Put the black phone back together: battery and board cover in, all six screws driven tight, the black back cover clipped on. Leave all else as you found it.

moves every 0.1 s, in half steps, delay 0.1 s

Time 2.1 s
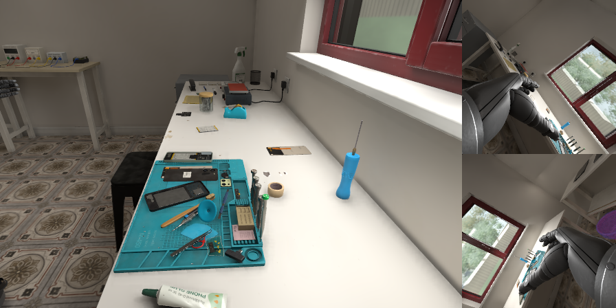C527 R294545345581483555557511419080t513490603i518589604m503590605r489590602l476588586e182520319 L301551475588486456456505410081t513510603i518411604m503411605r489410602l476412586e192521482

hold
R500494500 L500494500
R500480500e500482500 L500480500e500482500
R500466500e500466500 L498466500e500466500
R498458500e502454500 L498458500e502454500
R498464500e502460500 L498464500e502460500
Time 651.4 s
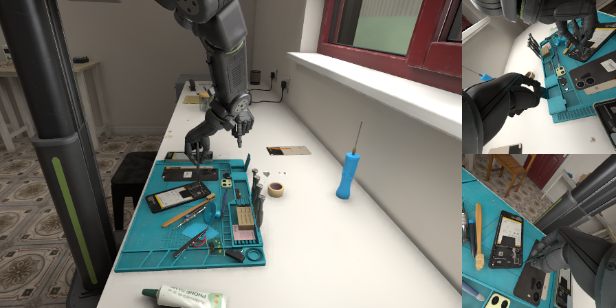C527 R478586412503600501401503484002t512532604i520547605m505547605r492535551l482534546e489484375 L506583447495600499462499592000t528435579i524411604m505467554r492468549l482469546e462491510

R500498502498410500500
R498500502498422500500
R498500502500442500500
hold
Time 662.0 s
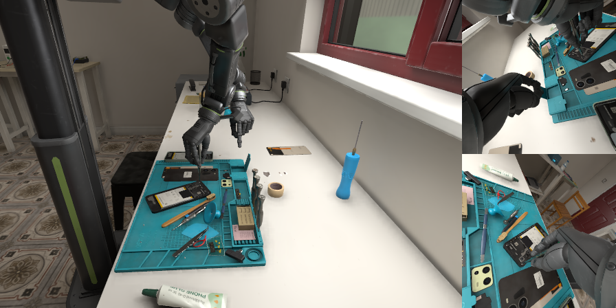C527 R479587412503600502428503430001t511532605i520547606m505546605r491535552l482534547e492485385 L506583447495600499462499592000t528435579i524411604m505467554r492468549l482469546e462491510

hold
hold
hold
R498500500
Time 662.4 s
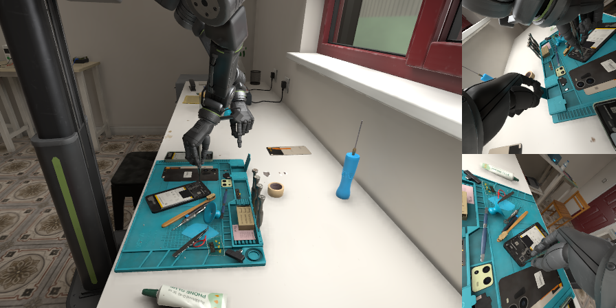C527 R479587412503600502428503430001t511532605i520547606m505546605r491535552l482534547e492485385 L506583447495600499462499592000t528435579i524411604m505467554r492468549l482469546e462491510

hold
hold
hold
hold
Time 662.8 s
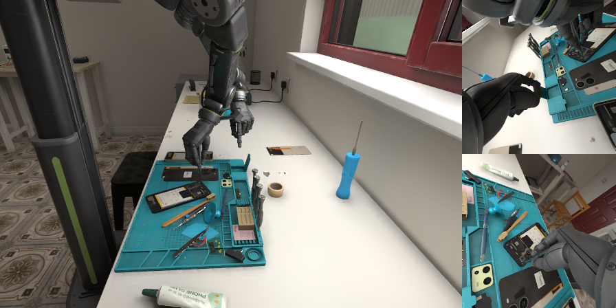C527 R479587412503600502428503430001t511532605i520547606m505546605r491535552l482534547e492485385 L505583447495600499462499592000t528435579i524411604m505467554r492468549l482469546e462491510

hold
R496500501
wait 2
R498502502500508498500
R498502500500516498500
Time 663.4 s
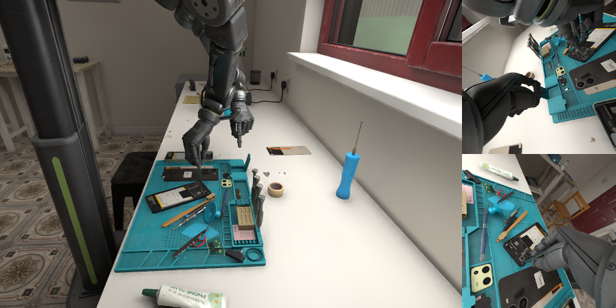C527 R479587412503600502428503430001t511532605i520547606m505546605r491535552l482534547e492485385 L506583447495600499462499592000t528435579i524411604m505467554r492468549l482469546e462491510

R498502500500530500500
R498500500500544500500
R500500500500560500500t502505498
R500500498500572500500
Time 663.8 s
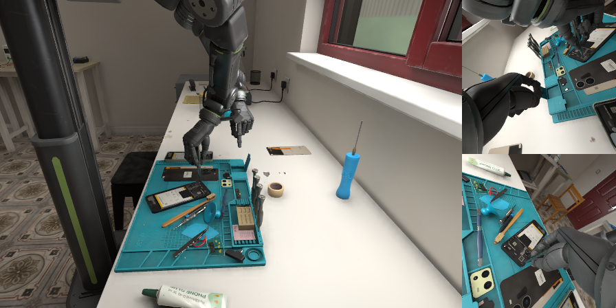C527 R478587412504600501418504443001t511532605i520546606m505546605r491535552l482534547e491486381 L505583447495600499462499592000t528435579i524411604m505467554r492468549l482469546e462491510

R500500498500580500500
R500500498500584500500e483498453
R498500498500586498500
R498500498500588498500
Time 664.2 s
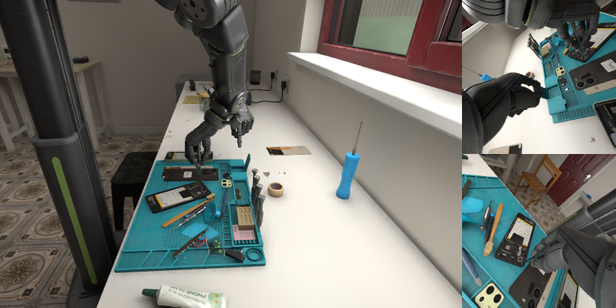C527 R479587412504600499401503483001t511532605i520546606m505546605r491535552l482534547e488485374 L505583447495600499462499592000t528435579i524411604m505467554r492468549l482469546e462491510

R498500500500588500500
R498500500500588500500
R496500499502588500500
R498500500500588500500
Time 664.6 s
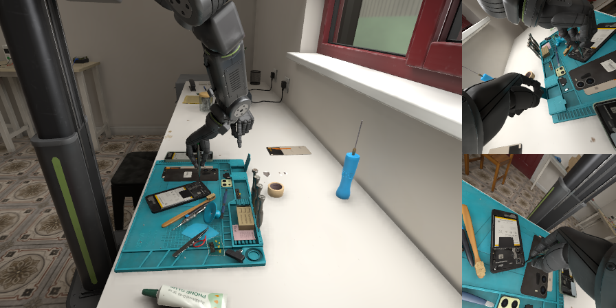C527 R479587411503600497405504531001t511532605i520546606m505546605r491535552l482534547e484485365 L506583446495600499462499592000t528435579i524411604m505467554r492468549l482469546e462491510

R498500498500588500500
R496500499500588500500
R496500499500588498500
R496500499500588498500
